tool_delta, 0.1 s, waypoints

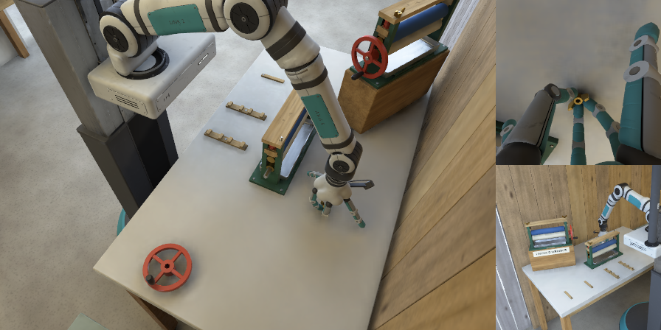R 239 913 519, -1 100 0, -80 0 -60, 15, tips 0 -16 146, 110 -36 132, 10 13 146, -9 12 147, -113 -36 129. Base. Camera 928, 0 80 59, 100 0 0

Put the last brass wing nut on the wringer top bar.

R500500500500501499494t500504500i503499497m498497500r502496500l500500500 B500500500
